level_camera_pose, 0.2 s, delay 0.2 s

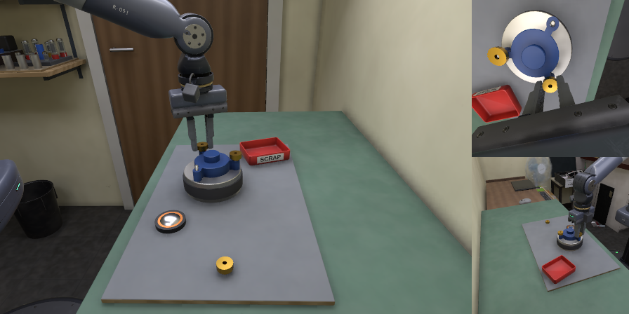R -81 271 591, 0 100 1, -96 0 -30, 24. Camera 365, -1 46 89, 100 3 0
R480568398500600501404500470024

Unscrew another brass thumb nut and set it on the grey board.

R480567397501600500460501408012
